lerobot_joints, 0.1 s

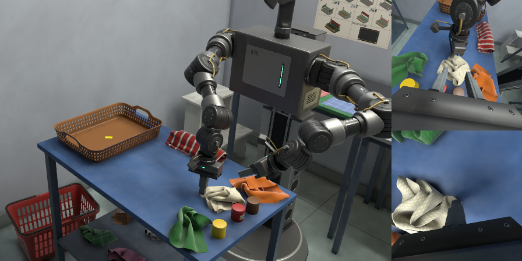R joints 91 -21 -123 51 -61 17 -30, 572 89 14, 8 2 -100, 30 -95 0, 0. L joints 96 55 -105 93 -42 39 53, 550 250 169, 0 -77 -64, -100 1 0, 40. Torso joints 702. Base. Camera 1591 918 947, -67 -58 -47, -68 73 7
{"right_j1.pos": 91.3, "right_j2.pos": -21.1, "right_j3.pos": -123.2, "right_j4.pos": 50.7, "right_j5.pos": -61.0, "right_j6.pos": 17.3, "right_j7.pos": -30.3, "right_grip.pos": 0, "left_j1.pos": 95.9, "left_j2.pos": 54.7, "left_j3.pos": -105.2, "left_j4.pos": 93.2, "left_j5.pos": -41.7, "left_j6.pos": 39.4, "left_j7.pos": 52.8, "left_grip.pos": 37, "t1.pos": 702.3, "forward.pos": 0.0, "left.pos": 0.0, "turn_left.pos": 0.0}

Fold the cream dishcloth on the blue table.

{"right_j1.pos": 92.2, "right_j2.pos": -20.8, "right_j3.pos": -122.5, "right_j4.pos": 51.7, "right_j5.pos": -61.5, "right_j6.pos": 17.2, "right_j7.pos": -30.0, "right_grip.pos": 2, "left_j1.pos": 95.9, "left_j2.pos": 54.7, "left_j3.pos": -105.1, "left_j4.pos": 93.3, "left_j5.pos": -41.7, "left_j6.pos": 39.4, "left_j7.pos": 52.8, "left_grip.pos": 37, "t1.pos": 702.2, "forward.pos": 0.2, "left.pos": 0.0, "turn_left.pos": 0.0}
